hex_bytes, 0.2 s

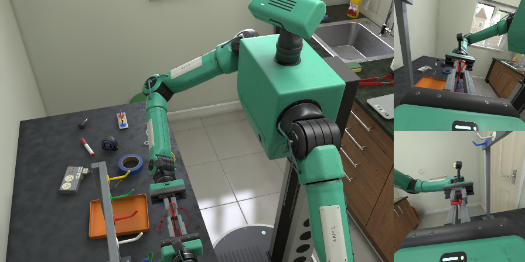R -78 978 747, 22 1 -97, -97 0 -22, 8. L -72 972 723, -24 0 97, 97 -1 24, 18. Base. Camera 1309, 0 65 76, 100 1 0

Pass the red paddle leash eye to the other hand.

800800800800800800FF28018007FA800800800FEF800800800
